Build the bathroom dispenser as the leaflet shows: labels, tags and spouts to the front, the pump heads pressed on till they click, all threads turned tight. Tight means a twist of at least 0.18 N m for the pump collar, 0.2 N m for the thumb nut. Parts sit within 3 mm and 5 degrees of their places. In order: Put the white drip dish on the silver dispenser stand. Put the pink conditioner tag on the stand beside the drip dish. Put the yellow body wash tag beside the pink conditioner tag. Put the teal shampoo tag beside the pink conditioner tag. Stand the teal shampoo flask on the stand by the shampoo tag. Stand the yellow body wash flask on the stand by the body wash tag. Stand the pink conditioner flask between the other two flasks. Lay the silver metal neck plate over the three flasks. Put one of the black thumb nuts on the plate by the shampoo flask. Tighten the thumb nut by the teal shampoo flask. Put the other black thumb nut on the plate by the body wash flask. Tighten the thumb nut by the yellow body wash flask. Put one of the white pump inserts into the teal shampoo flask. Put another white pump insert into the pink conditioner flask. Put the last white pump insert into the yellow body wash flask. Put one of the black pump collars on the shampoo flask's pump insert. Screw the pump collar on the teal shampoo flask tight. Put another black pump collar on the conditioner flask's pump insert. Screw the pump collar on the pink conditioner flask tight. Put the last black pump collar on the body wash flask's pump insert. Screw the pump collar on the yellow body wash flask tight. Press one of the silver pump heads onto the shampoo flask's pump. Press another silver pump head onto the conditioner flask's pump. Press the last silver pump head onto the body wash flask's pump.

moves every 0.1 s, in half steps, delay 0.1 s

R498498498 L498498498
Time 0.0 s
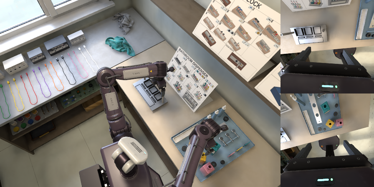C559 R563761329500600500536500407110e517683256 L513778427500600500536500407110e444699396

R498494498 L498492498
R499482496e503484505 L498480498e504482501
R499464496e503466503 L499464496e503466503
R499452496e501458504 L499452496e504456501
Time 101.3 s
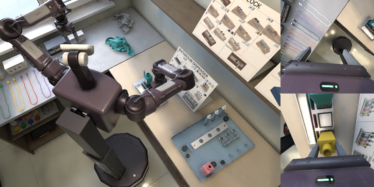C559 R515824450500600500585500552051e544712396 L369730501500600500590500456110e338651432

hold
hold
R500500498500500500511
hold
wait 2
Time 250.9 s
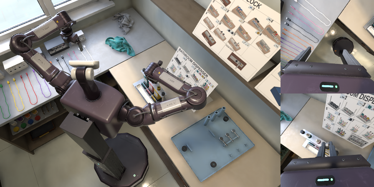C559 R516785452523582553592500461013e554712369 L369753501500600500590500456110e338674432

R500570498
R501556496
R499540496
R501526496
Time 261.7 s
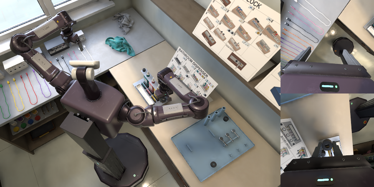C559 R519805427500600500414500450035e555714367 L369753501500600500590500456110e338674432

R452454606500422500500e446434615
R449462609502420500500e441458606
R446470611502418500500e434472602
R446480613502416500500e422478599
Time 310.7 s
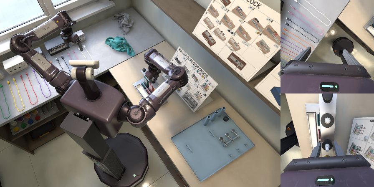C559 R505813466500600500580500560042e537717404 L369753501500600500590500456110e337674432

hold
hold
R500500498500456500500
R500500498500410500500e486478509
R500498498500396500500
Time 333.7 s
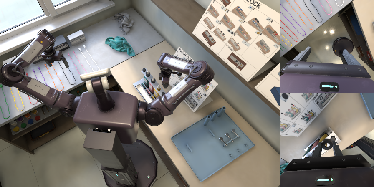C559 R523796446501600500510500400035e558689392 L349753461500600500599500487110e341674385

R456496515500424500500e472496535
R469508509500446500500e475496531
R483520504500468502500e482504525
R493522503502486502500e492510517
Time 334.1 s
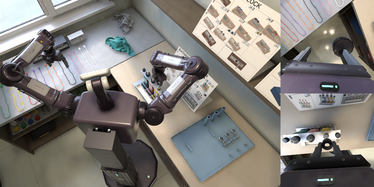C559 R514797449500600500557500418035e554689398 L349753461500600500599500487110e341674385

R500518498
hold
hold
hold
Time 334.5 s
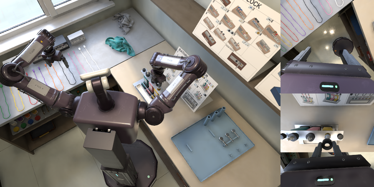C559 R513800450499600500560500420035e554690399 L349753461500600500599500487110e341674385

hold
R502500498
hold
R504502499
R506502499
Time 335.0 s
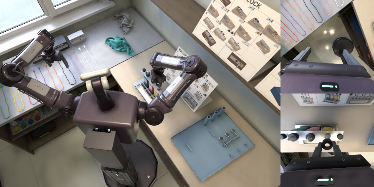C559 R513800450500600500560500420035e554690399 L349753461500600500599500487110e341674385

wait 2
R501498496
hold
R500500498
R500502498
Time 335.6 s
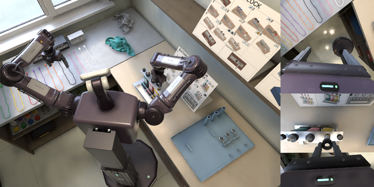C559 R514800450500600500560500420035e554690399 L349753461500600500599500487110e341674385

R500504498
hold
hold
hold
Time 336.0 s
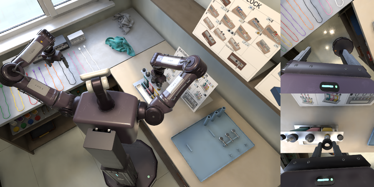C559 R514801450500600500560500420035e554690399 L349753461500600500599500487110e341674385

hold
hold
R501498496
hold
R501498496
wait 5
R504510501
R506520501
R504524499
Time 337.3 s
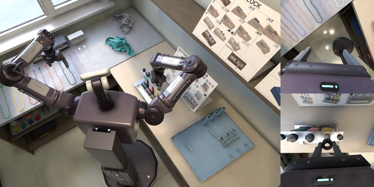C559 R514802450500600500560500420035e554691400 L349753461500600500599500487110e341674385

R502524498
R502520498
R502512498
R500506498
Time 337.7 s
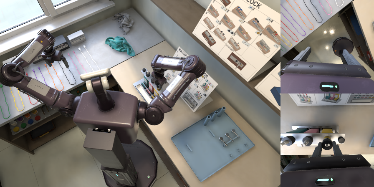C559 R515807450500600500560500420035e553693402 L349753461500600500599500487110e341674385

R500504498
hold
hold
hold
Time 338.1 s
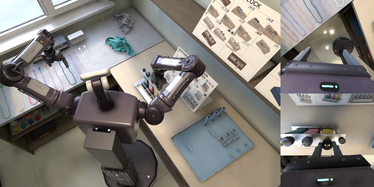C559 R515808450500600500560500420035e553694403 L349753461500600500599500487110e341674385

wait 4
R504500499
R504504499
R502508498
R500506498
R500504498
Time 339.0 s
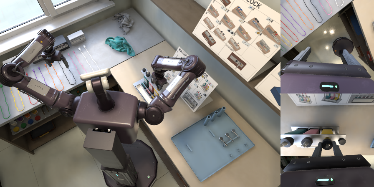C559 R515809450500600500560500420035e553694403 L349753461500600500599500487110e341674385

hold
R501500496
hold
hold
hold
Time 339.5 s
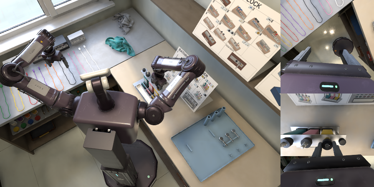C559 R515810450500600500560500420035e553694403 L349753461500600500599500487110e341674385

R500500498
R500504498
R500506498
R501504496
R501502496
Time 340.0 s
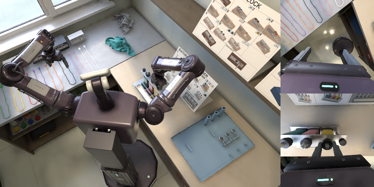C559 R515811450500600500560500420035e553695404 L349753461500600500599500487110e341674385

R500502498
hold
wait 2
R500500498
R501502496
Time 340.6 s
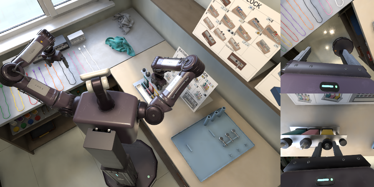C559 R515811450500600500560500420035e553695404 L349753461500600500599500487110e341674385

R503504497
R502504498
hold
R500502498500500498500
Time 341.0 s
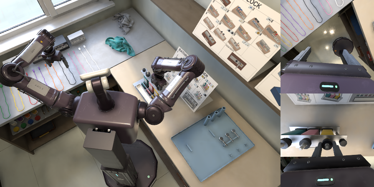C559 R515812450500600500560500420035e553695404 L349753461500600500599500487110e341674385

hold
R502502498
R502502498500506500500
R502502498500544500500e510518502
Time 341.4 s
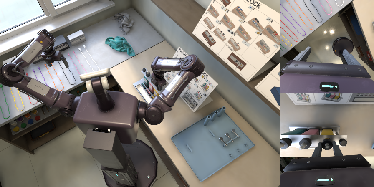C559 R515812450500600500559500420035e552695405 L349753461500600500599500487110e341674385

R502502498500584500500
R502502498500600500500
R503502497500604500500
R503502497500604500500e515526499
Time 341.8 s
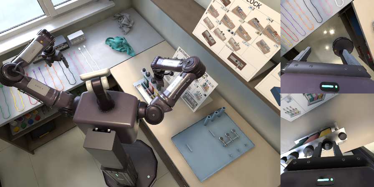C559 R514812450500600500502500400035e556700404 L349753461500600500599500487110e341674385

R503502497500604500500
R503502497500604500500
R501502494500602500500
R501502494500602500500e499506504
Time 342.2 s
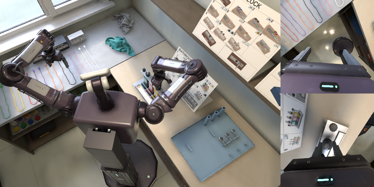C559 R515812450500600500430500429035e558704403 L349753461500600500599500487110e341674385

R501502494498604500500
R501502494498604502500e495500505
R499502494500602502500
R499502494500602500500e497502505
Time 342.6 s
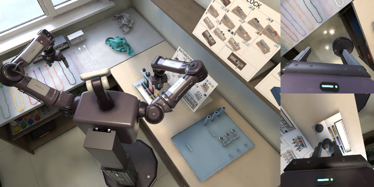C559 R515812450500600501400500500035e559704403 L349753461500600500599500487110e341674385

R497502495498604502500
R497502495498604502500
R497500495500602500500e492496506
R497500495500602500500
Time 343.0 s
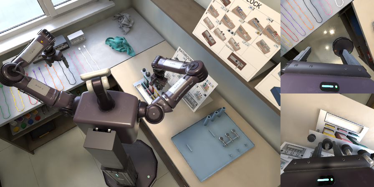C559 R515812450500600500430500572035e559704403 L349753461500600500599500487110e341674385

R495500495500604502500e495496503
R495500495500602502500
R495500495500602500500
R495500497500602502500e495498505
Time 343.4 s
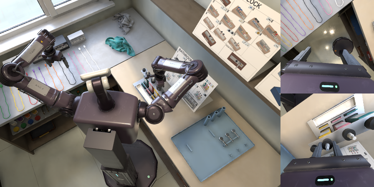C559 R515812450501600500502500600035e559705403 L349753461500600500599500487110e341674385

R497500497500596502510
R497500497500560500507
hold
hold
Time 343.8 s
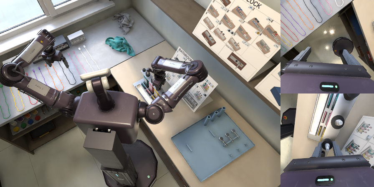C559 R515812450501600500555500584035e558704403 L349753461500600500599500487110e341674385

hold
hold
hold
hold
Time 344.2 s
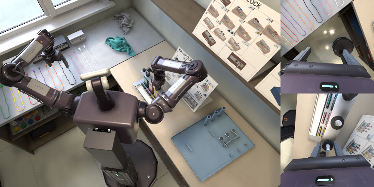C559 R515813450500600500555500584042e558704403 L349753461500600500599500487110e341674385

hold
R500500498500456500500
R500500498500410500500
R500498498500396500500
R500498498500396502500
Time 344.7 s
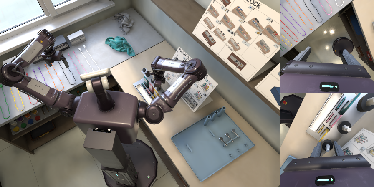C559 R515813450501600500503500600042e556701404 L349753461500600500599500487110e341674385

R500498498500396502500
R500498498502396500500e485484505
R500498498502394500500e489488504
R502500498500394500500e497498503
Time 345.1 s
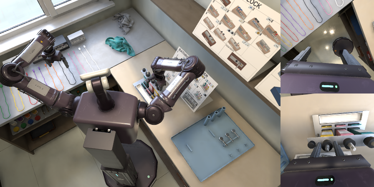C559 R515813450500600500430500571042e553697404 L349753461500600500599500487110e341674385

R502500498500396500500e499504504
R503500497500396500500e500504502
R500498498500396500500e497500503
R500498498502396500500e502504502
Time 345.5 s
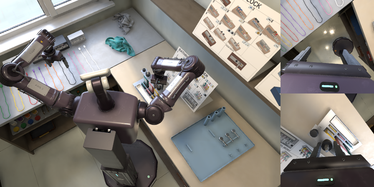C559 R515813450500600499400500498042e553697405 L349753461500600500599500487110e341674385

R500498498502396500500
R500500498500396500500e497502503
R500498498500394500500e497504503
R503500497500396500500e502506502
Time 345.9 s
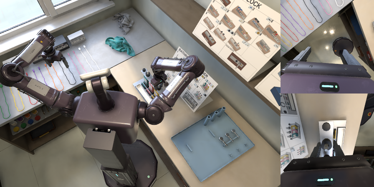C559 R515813450500600500433500426042e553697405 L349753461500600500599500487110e341674385

R502498498500396500500e497500503
R503500497500396500500e497502503
R500498498500394500500e497500503
R500500498500394500500
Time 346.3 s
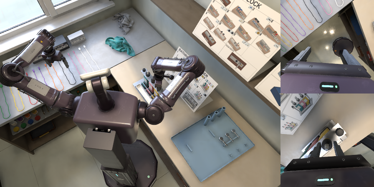C559 R515813450500600500507500400042e553697405 L349753461500600500599500487110e341674385

R500498498500396500500e495498503
R500498498500402500500
R502500498500440500500e497500503
hold
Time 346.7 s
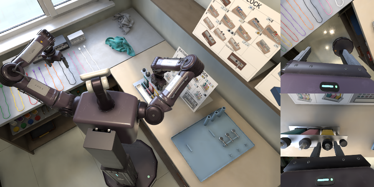C559 R515813450500600500567500426042e552695405 L349753461500600500599500487110e341674385

R501500496500498500500
R501500496500500500460
R500498498500500500460
R500498498500500500460
hold
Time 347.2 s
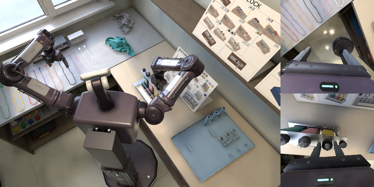C559 R515813450500600500568500427042e552696405 L349753461500600500599500487110e341674385

R502500498500500500462
hold
hold
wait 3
R500500498500546500500
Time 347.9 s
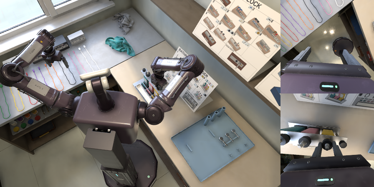C559 R515813450500600500568500427034e552696405 L349753461500600500599500487110e341674385

R500500498500592500500
R500500498502604500500
R503500497500604500500e517526498
R503500497500604500500
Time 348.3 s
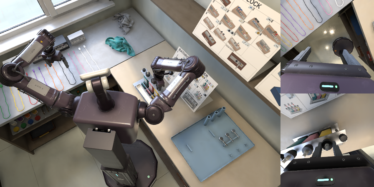C559 R515813450500600500510500401034e556700404 L349753461500600500599500487110e341674385

R501500496500604500500
R501500496500604500500e512524501
R501500496500606500500
R501500496500606502500e500504502
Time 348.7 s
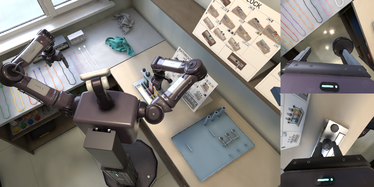C559 R515813450500600501435501424034e559705403 L349753461500600500599500487110e341674385

R501500496500604502500
R499500496498604500500e495496505
R499500496498604500500
R499498496500604500500e495498505
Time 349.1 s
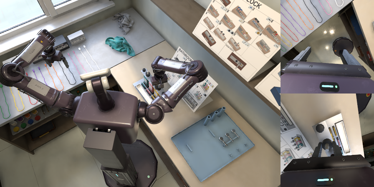C559 R515813450500600500400500495034e558704403 L349753461500600500599500487110e341674385

R499498496500604500500
R497498495500606500500
R497498495500606500500e492496506
R497498495500604500500
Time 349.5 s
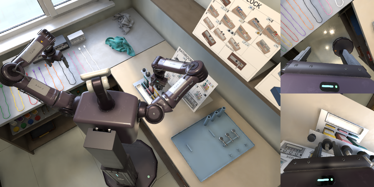C559 R515813450500600501428500570034e559704403 L349753461500600500599500487110e341674385

R497498497500604500500e492496506
R495498497500604502500
R495498497500604502500
R495498497500604502500e495498505
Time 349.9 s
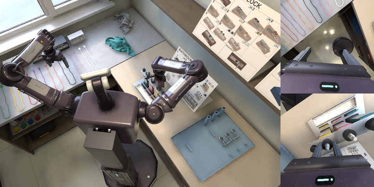C559 R515813450501600500501500600034e559705403 L349753461500600500599500487110e341674385

R496498499500598502510
R496498499500560502508
hold
R497498497500502500500
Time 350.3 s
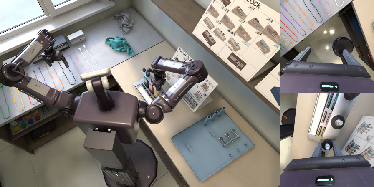C559 R515813450500600500555500584041e559705403 L349753461500600500599500487110e341674385

R500498498500500500500
hold
hold
hold
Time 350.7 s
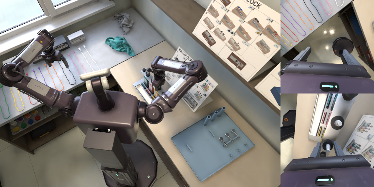C559 R515813450500600500555500584042e559705403 L349753461500600500599500487110e341674385

hold
hold
R500500498500454500500
R500500498500410500500
R500498498502396500500
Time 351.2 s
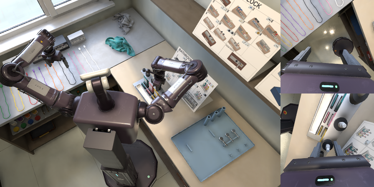C559 R515813450500600500523500597042e557703404 L349753461500600500599500487110e341674385

R500498498502396500500
R501498496500396500500
R501498496500396500500
R500498498500396500500e487488505
